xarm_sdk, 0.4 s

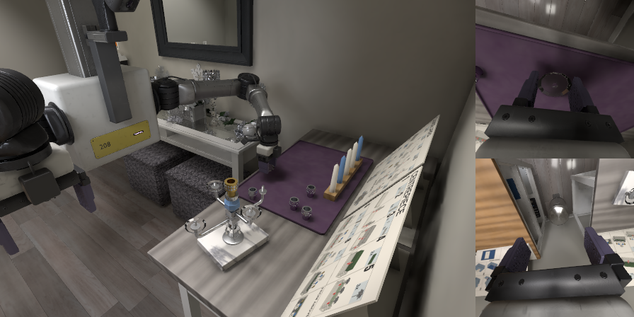R 500 -339 331, 0 0 -100, 0 100 0, 94. L 431 380 54, 0 0 -100, -4 100 0, 53. Base. Camera 905 -400 593, -55 68 -48, 79 62 -2
right.set_servo_cartesian([499.6, -339.3, 331.4, 179.9, -0.1, 180.0])
right.set_gripper_position(850)
left.set_servo_cartesian([430.7, 379.8, 54.4, -179.9, 0.1, -177.5])
left.set_gripper_position(478)
base.move(0.0, 0.0, 0.0)

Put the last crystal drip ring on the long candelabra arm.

right.set_servo_cartesian([500.0, -339.9, 331.9, 180.0, -0.1, 180.0])
left.set_servo_cartesian([476.4, 309.4, 113.9, -179.9, 0.2, -178.0])
left.set_gripper_position(433)
